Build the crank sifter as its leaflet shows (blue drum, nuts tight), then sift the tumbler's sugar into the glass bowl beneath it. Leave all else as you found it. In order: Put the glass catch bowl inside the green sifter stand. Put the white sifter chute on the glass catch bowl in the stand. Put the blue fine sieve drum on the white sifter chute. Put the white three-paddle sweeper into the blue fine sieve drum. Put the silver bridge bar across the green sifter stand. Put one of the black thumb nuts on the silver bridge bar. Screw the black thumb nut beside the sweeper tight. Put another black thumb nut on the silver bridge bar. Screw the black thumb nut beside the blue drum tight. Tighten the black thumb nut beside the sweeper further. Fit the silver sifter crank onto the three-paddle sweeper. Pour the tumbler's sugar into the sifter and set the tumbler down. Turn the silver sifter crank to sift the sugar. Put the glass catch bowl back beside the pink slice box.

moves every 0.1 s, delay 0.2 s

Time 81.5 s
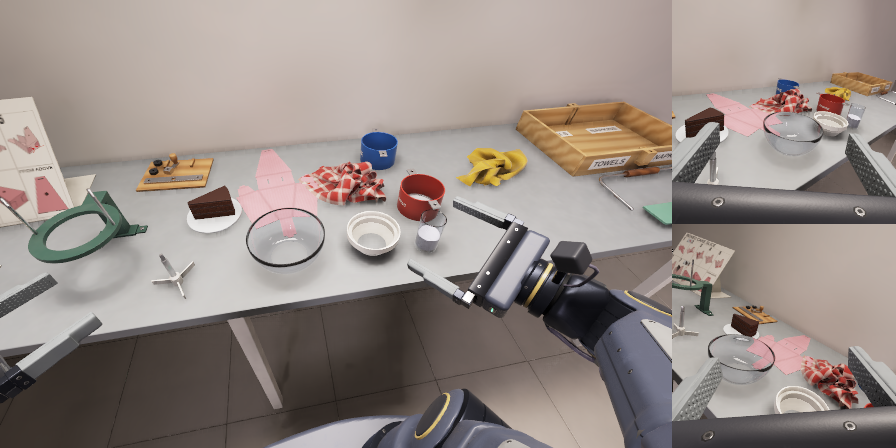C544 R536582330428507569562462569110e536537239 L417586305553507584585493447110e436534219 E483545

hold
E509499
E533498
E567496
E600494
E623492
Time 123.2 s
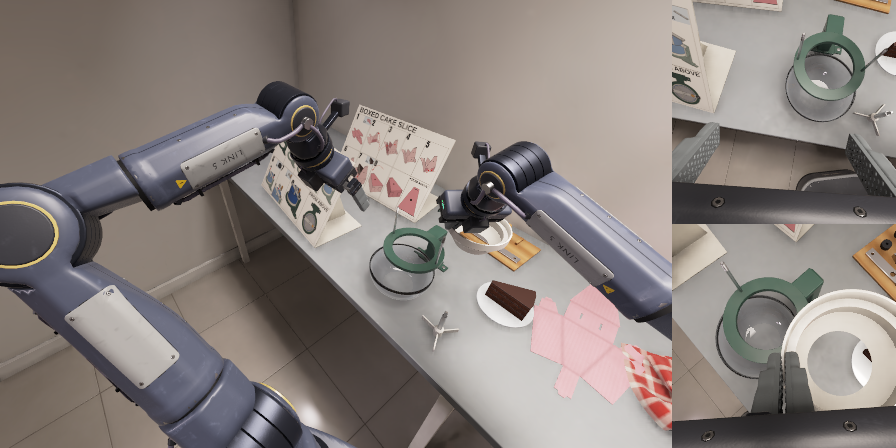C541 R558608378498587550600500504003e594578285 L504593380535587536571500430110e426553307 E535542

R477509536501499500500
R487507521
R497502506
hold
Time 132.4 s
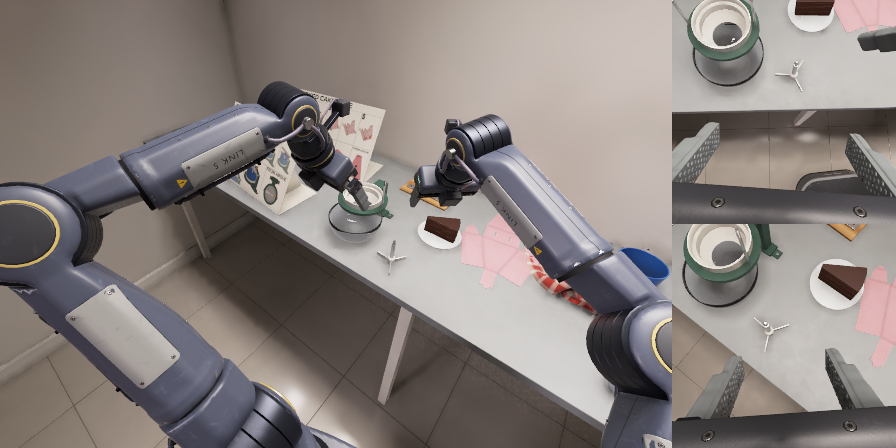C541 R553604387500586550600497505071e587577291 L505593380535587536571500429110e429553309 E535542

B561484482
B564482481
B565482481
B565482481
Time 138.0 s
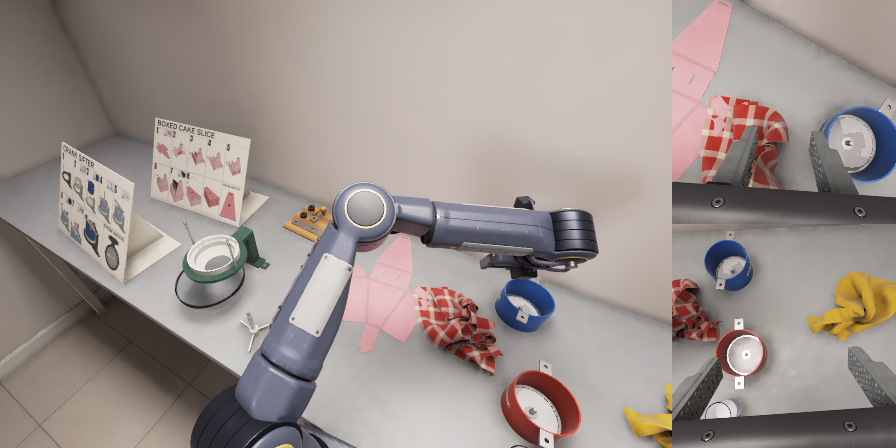C541 R625594284521586546591500458110e617573185 L595635365500587549600500500044e516580340 E535542

L540518492501491500500
L524511495500494499500
L507503499
hold
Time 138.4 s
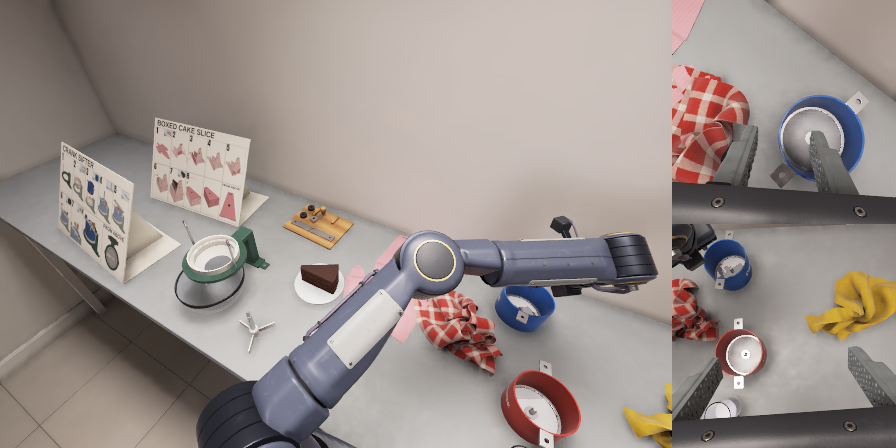C541 R625594284521586546591501458110e617573186 L610642362493587549599501514044e536592327 E535542

hold
hold
hold
hold
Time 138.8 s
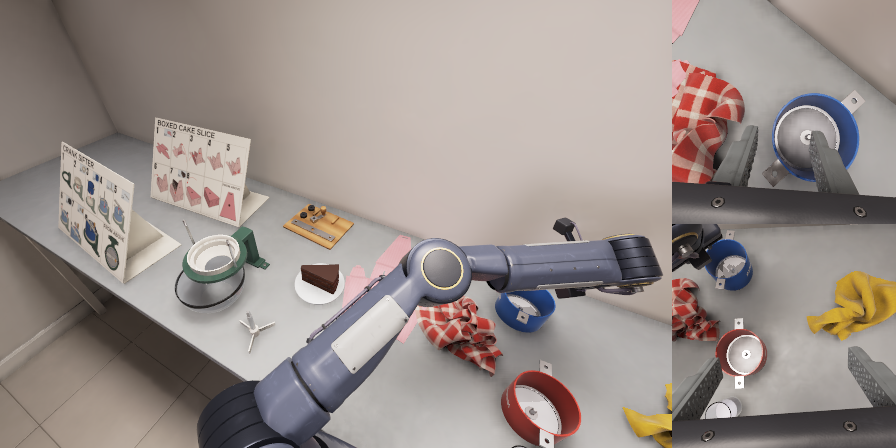C541 R625594284521586546591500458110e617573185 L611642362493587549599500514044e536592327 E535542

R498500501
hold
hold
hold
L494516504500500500483
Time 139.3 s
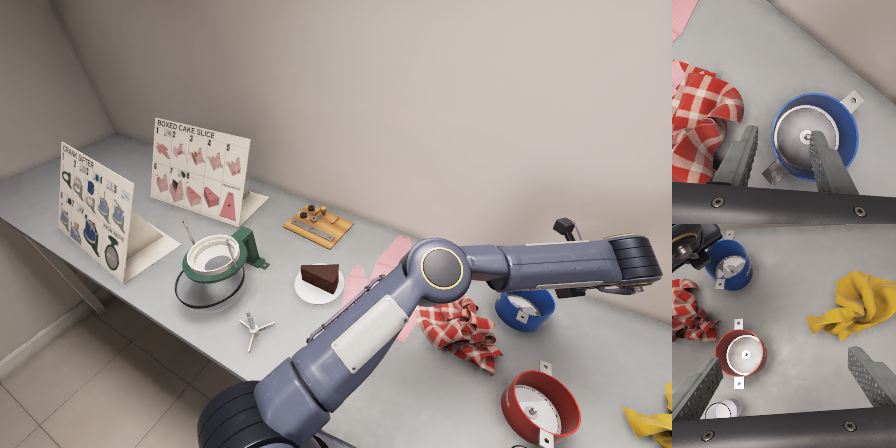C541 R625594285521586546591500458110e617573186 L611642362493587549599500514044e536592327 E535542

L490534509501501500480
R498499500 L489540511
L491537507500501500500
L495531503
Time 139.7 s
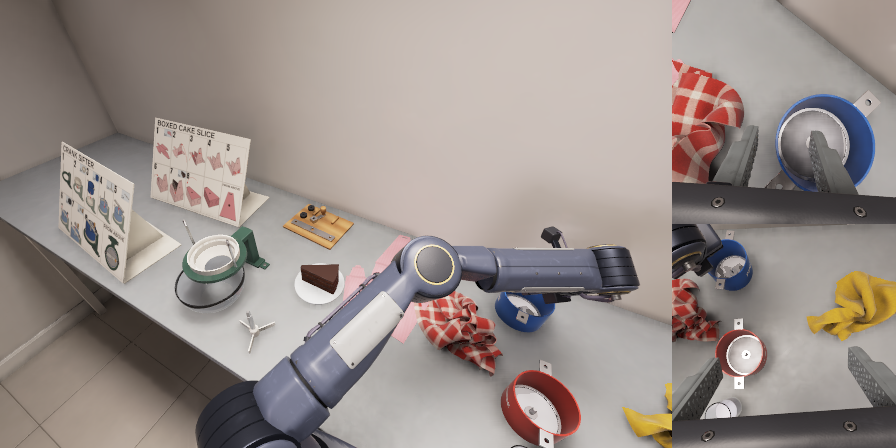C541 R625594284521586546591500458110e617573185 L608654365493586550599500513029e534596332 E535542

L498523500
L498515500
L498511500
L498509499
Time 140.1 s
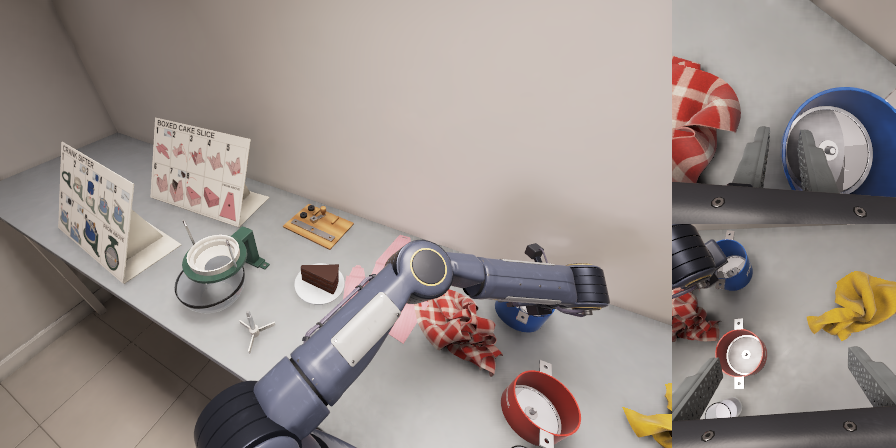C541 R625594284521586546591500458110e617573185 L607665366494586550599500512024e533600334 E535542

L499507499
L499503500
L499500500
hold
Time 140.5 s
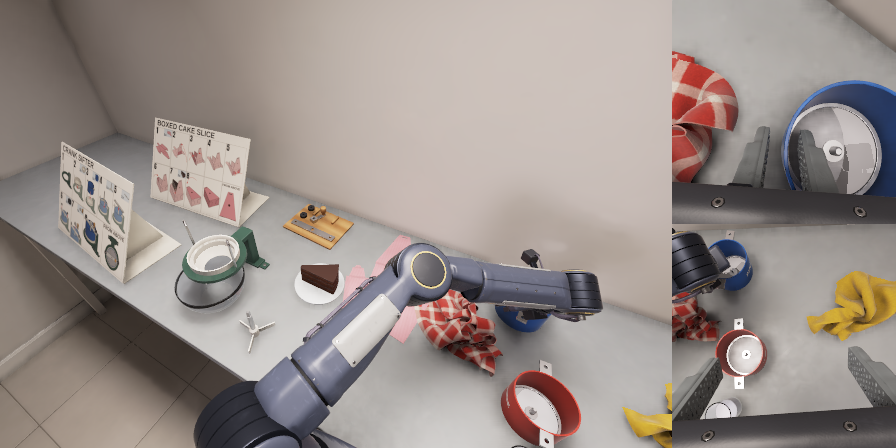C541 R625594284521586546591500458110e617573185 L607668366494586550599500512024e534602334 E535542

hold
L499499500500500500476
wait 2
L498499499
hold
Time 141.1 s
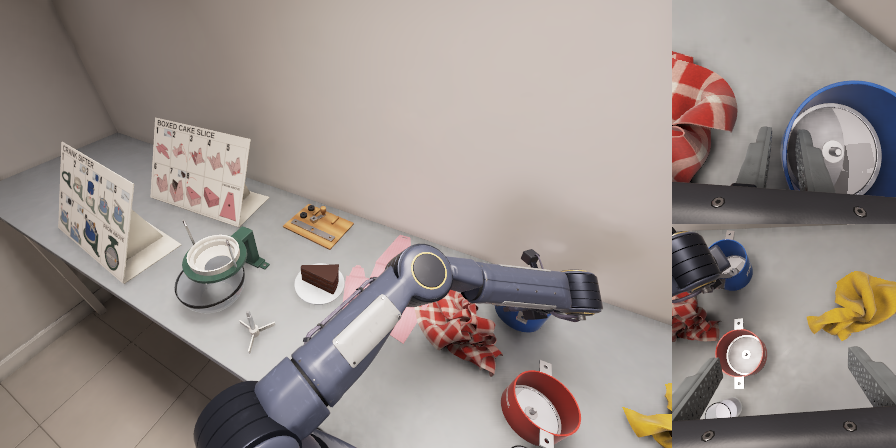C541 R625594284521586546591500458110e617573186 L607668366494586550599500512007e534602334 E535542

hold
L498496500
L497489500
L496479500500502500500
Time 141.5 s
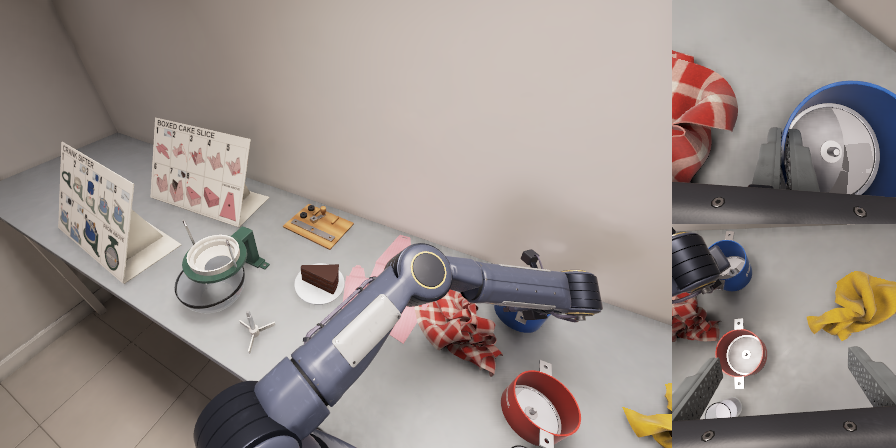C541 R625594284521586546591500458110e617573185 L607668366494586550599500512005e534602334 E535542

L495469500500504499500
L488462501500506499500
L476459503500509499500
L464461505500510500500
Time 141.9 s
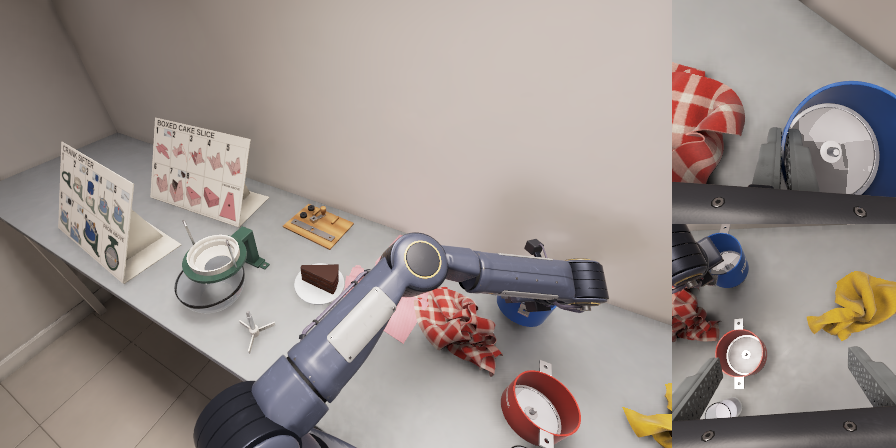C541 R625594284521586546591500458110e617573185 L604656366497587550600500507005e529594337 E535542

L458466506500510500500e452473523
L455470506500511500500e448475520
L453473506499511500500
L451476505499510500500
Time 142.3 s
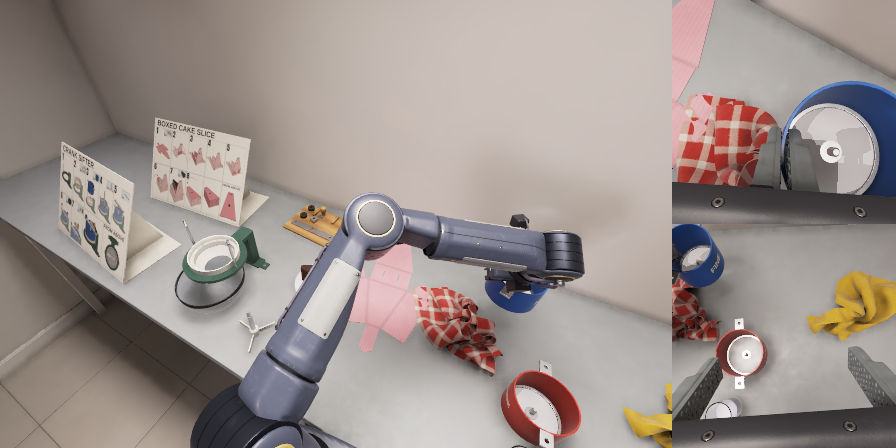C541 R625594284520586546591501458110e617573185 L588642369505586550600500490005e508581346 E535542

L451478506500510500500
L450479506500511500500
L450481506500511500500e441483497
L450482506500510500500e441485493
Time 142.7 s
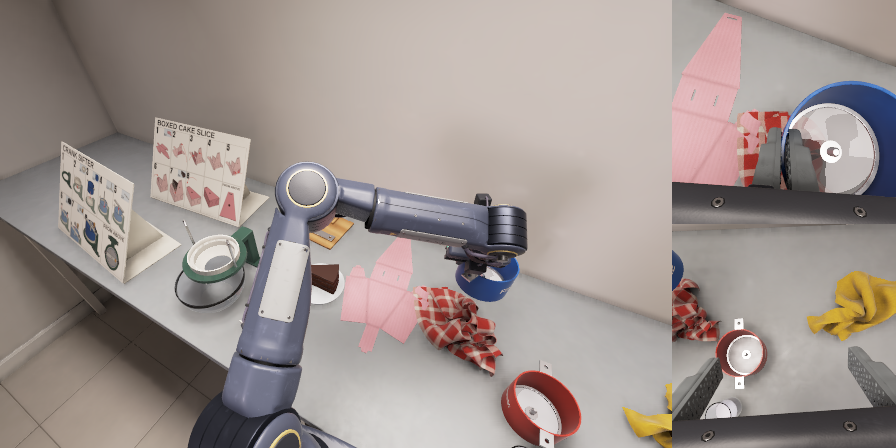C541 R625594284520587546591501458110e618573185 L567632371513586549597500474005e482570348 E535542

L450483506499510500500
L449483506499511500500
L448484506500511500500
L449485506500510500500e446490470
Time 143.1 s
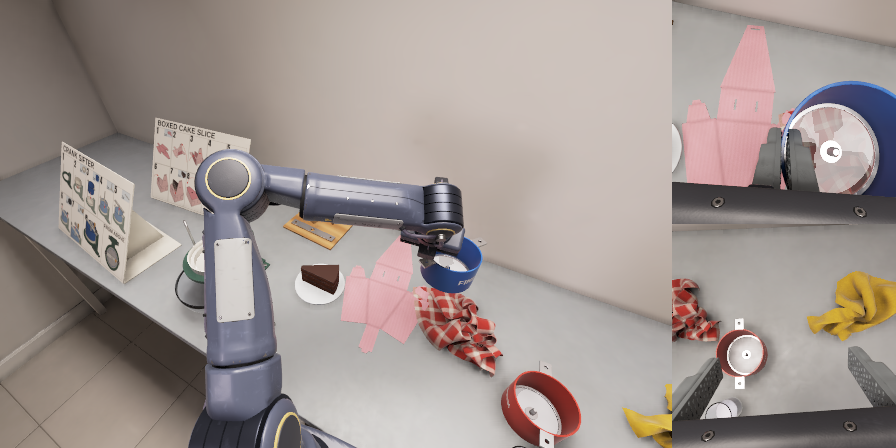C541 R625594284520587546591500458110e618573185 L546625373521587545591500459005e456563342 E535542

L450486506500510500500e449495469
L449487506500510499500e451499468
L449487506500511499500e452507470
L447487507500511500500e453517475
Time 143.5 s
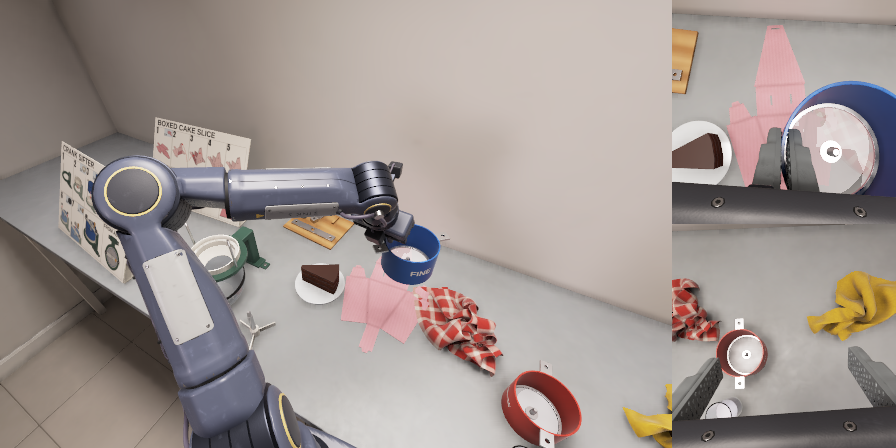C541 R625594284520587546591500458110e618573185 L525619376528586542583500445005e434560328 E535542

L448488507500510500500e456526482
L449488506500510500500
L448488506500510499500
L446489506499511499500
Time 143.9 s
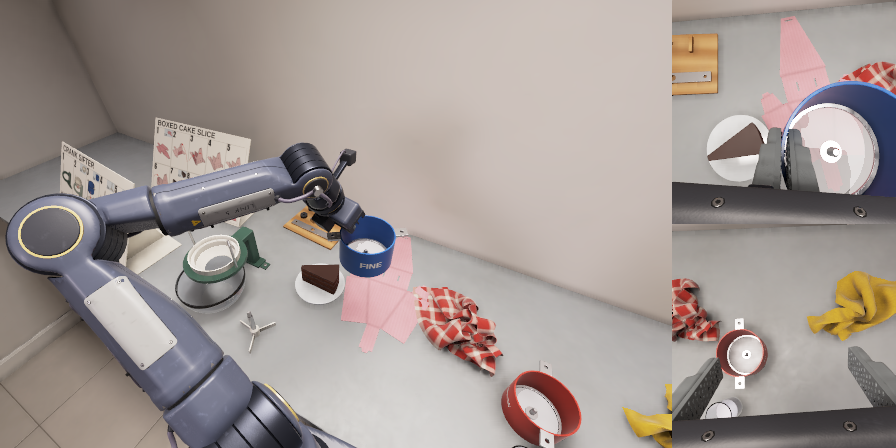C541 R625594285521587546591500458110e618573186 L503614378534587537573501432005e415569318 E535542

L446490506499511500500
L446491506500510500500
L447491506500510500500
L446492506499511499500
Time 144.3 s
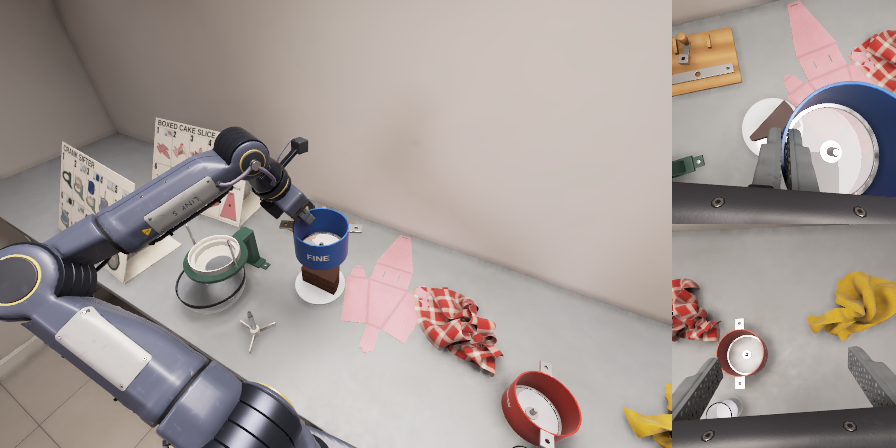C541 R625594285521587546591500458110e618573186 L480610381539587531561501421005e403583312 E535542

L446493506499511499500
L445494506500510500500
L446494505500510500500
L447496505499510500500
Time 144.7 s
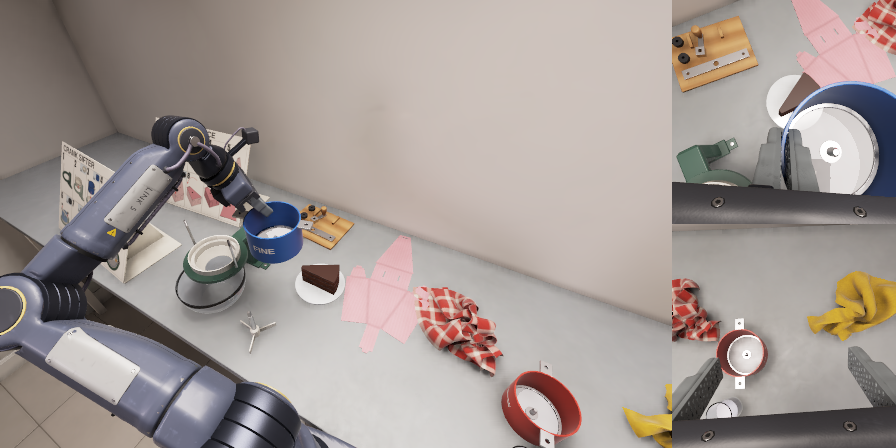C541 R625594285521587546591500458110e618573186 L457607383544587524547501412005e398591308 E535542

L446498506499511500500e501497499
L446503506499511500500e502494499
L448508505500510500500e503493501
L461510503500508499500e502497503
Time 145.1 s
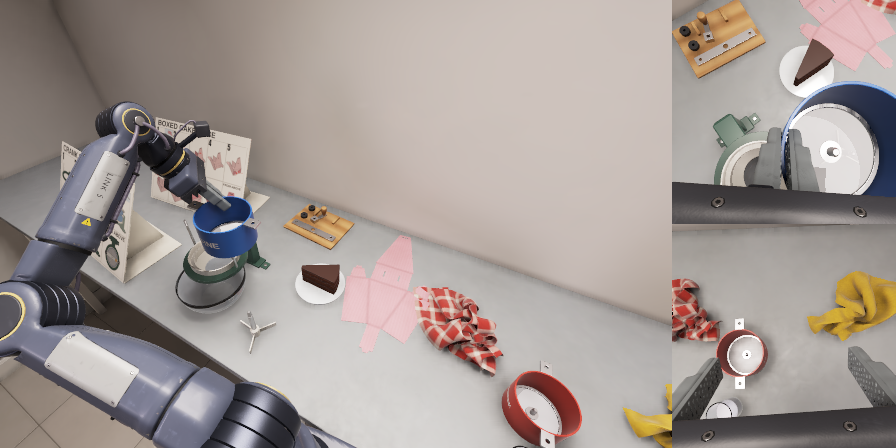C541 R625594285521586546591500458110e618573186 L435606386547587516532500405005e398591308 E535542

L481505500e501500503
hold
L500500499
L500499499499500500500
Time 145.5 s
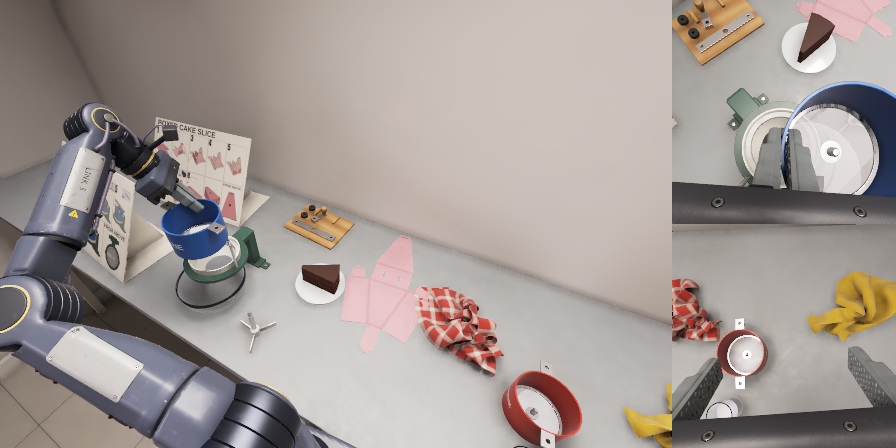C541 R625594285521586546591500458110e618573186 L424608387549586513525501403005e398591308 E535542

hold
hold
L496502519
L492508536
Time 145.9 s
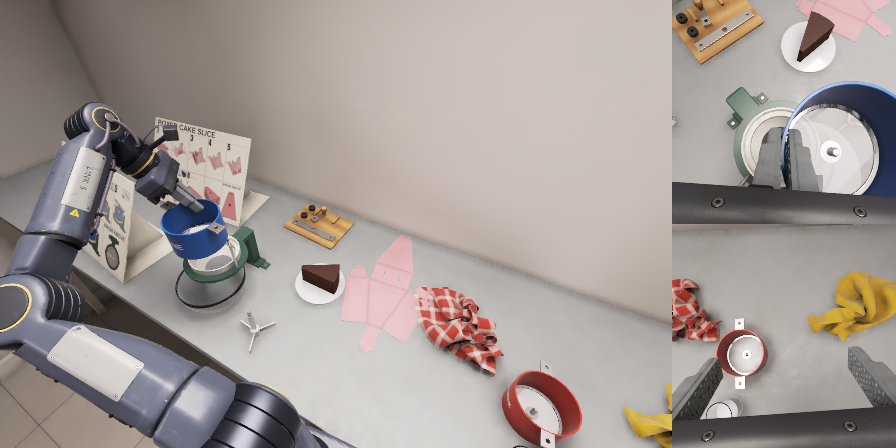C541 R625594285521586546591500458110e618573186 L424608387549586512525500403005e398591309 E535542

L494522533
L496533518500499501500
L497535506
L499530500
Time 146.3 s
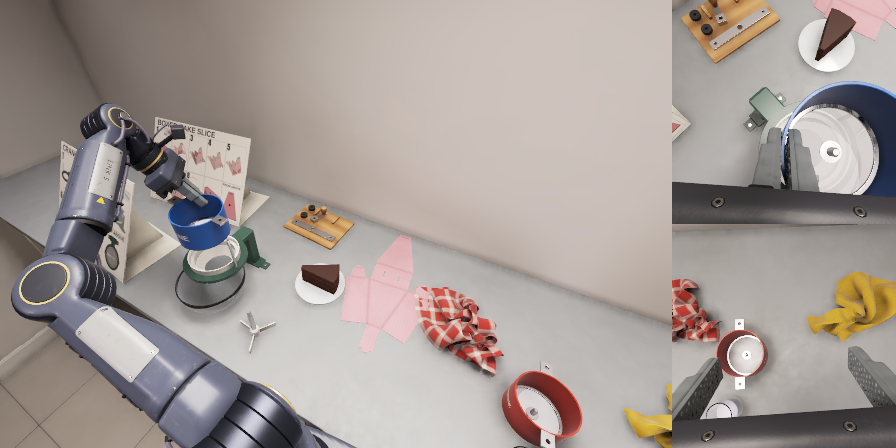C541 R625594284521587546591500458110e618573185 L422618399549587512525500403005e402595319 E535542

L500522498
L500512498
L500505498
hold
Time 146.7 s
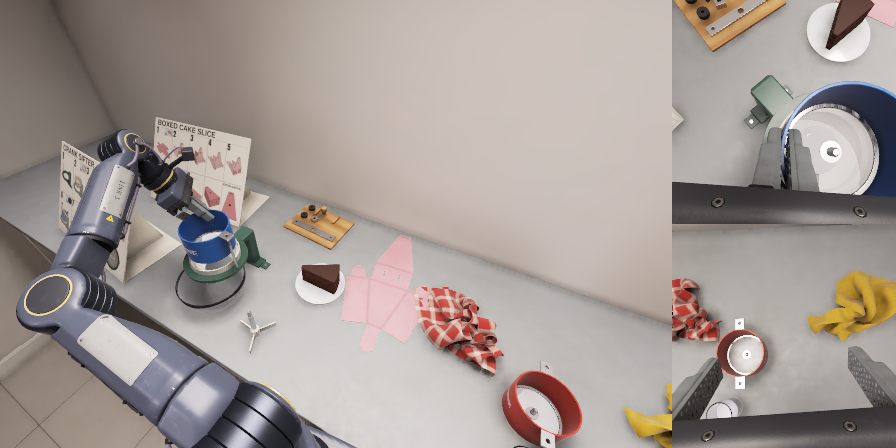C541 R625594285521587546591500458110e618573186 L421628400548587513525500403005e400600318 E535542

hold
L500498499
hold
L500499499
L500501498
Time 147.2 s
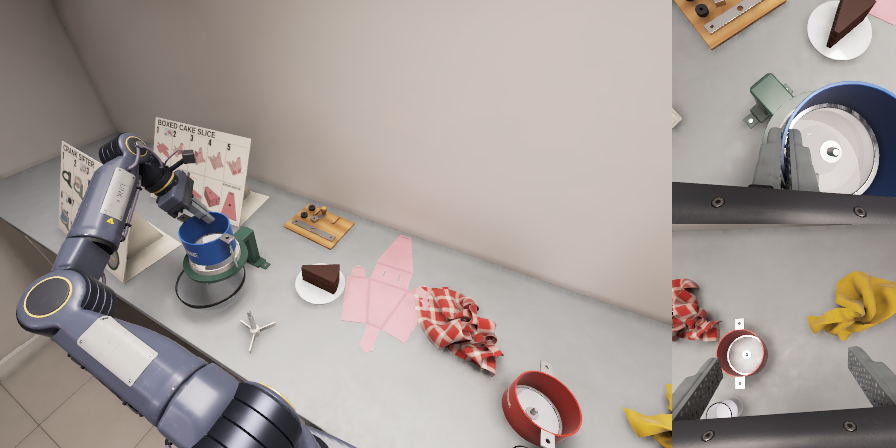C541 R625594285521587546591500458110e618573186 L421628400548587513525500403005e400601318 E535542

L500502498
L500502498
L500501499
L500501499
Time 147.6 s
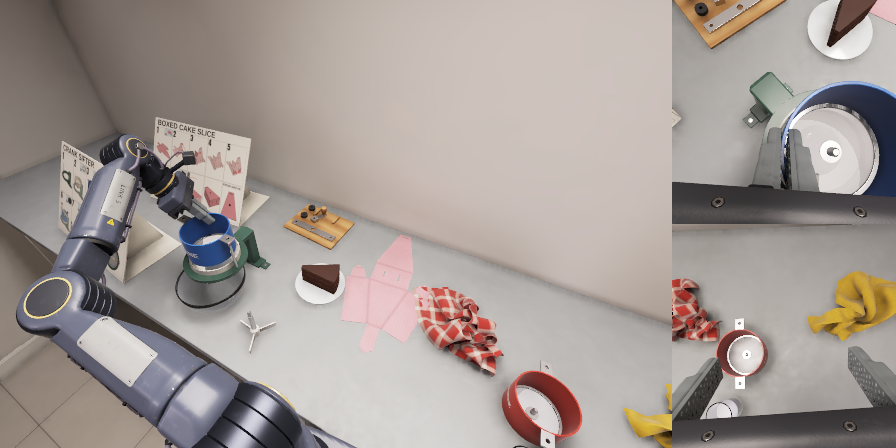C541 R625594285521587546591500458110e618573186 L421630400548587513525500403005e400601318 E535542

L501501499
L501502498
L500502498
L500501499
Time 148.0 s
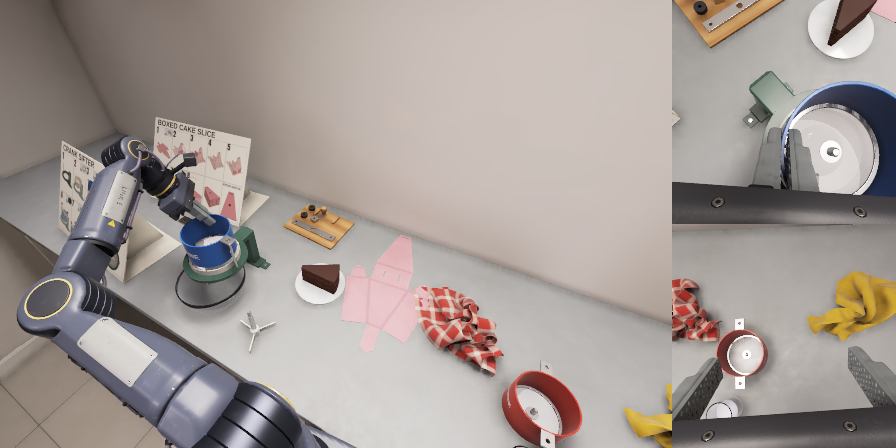C541 R625594285521587546591500458110e618573186 L421631400548587513525500403005e399602317 E535542

L500501499
L500502499
L500502498
L500501498
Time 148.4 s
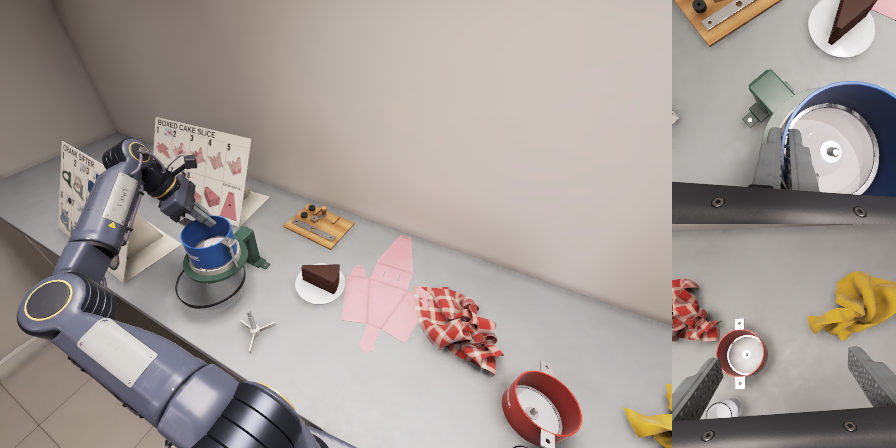C541 R625594285521587546591500458110e618573186 L421632400548587513525500403005e399603317 E535542

L500501499
L500502499
L501502499
L500501498
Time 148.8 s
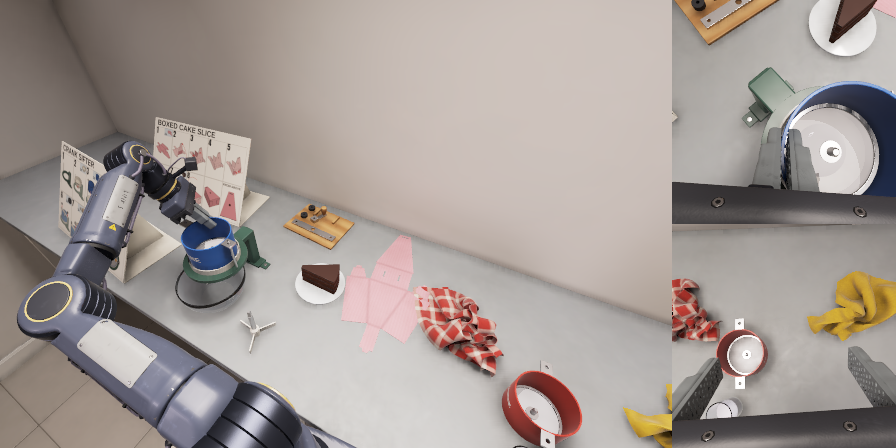C541 R625594285521587546591500458110e618573186 L421633400548587513525500403005e399603317 E535542

L500501498
L500501498
L500501499
L500501499
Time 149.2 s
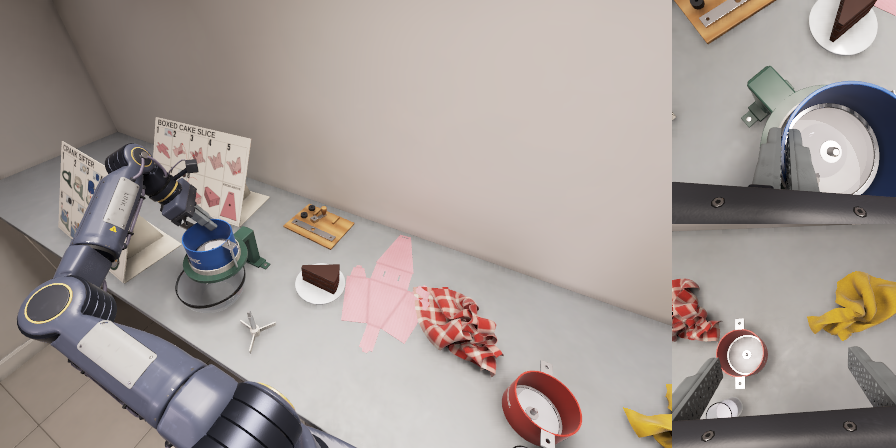C541 R625594285521587546591500458110e618573186 L421635400548587513525500403005e399604317 E535542

L500502499
hold
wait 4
L500501499
hold
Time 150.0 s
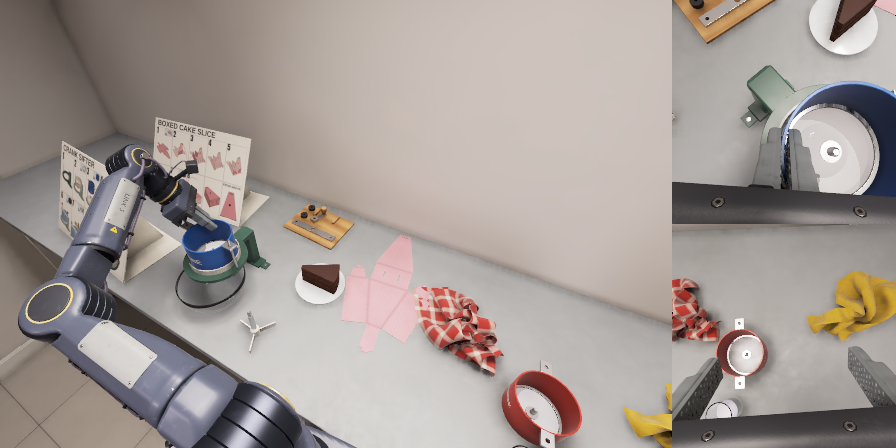C541 R625594285521586546591500458110e618573186 L421635400549587512525500403005e399604317 E535542

hold
L500499499
hold
hold
hold
L500499499500500500512
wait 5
